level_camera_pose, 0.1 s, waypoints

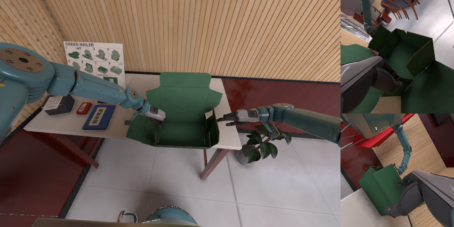R 257 472 356, -60 76 24, -80 -59 -13, 42, tips 15 9 124, 15 87 125, 6 43 75. L -59 523 390, 1 98 21, -100 0 5, 0, tips 15 -41 123, 17 -52 125, 6 -45 63. Base. Head 3 49. Camera 1358, 0 75 66, 100 0 0
R564618339440576524420441487042t500500500i500500500m500500500 L485631347501598521400500505000t500500500i500500500m500500500 B500500500 E500500

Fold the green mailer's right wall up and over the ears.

R557618339435574519424436489043i500502500m500501500 Lt505475487i505525486 E500496
